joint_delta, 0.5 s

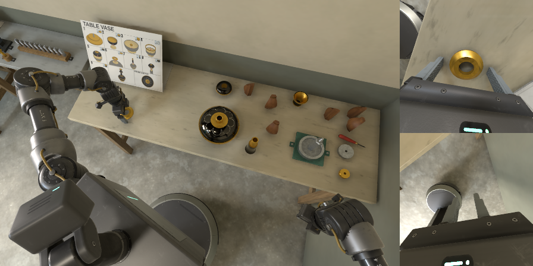R joints 114 62 -121 122 -77 5 143, 416 -415 182, 0 0 -100, 7 -100 0, 34. L joints 86 71 -120 100 -57 -6 69, 396 526 12, 0 0 -100, 75 66 0, 102. Torso joints 745. Base. Camera 214 -144 1098, 26 24 -93, 58 -81 -5

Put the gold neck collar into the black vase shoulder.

L500500500504500493504455 B500500500
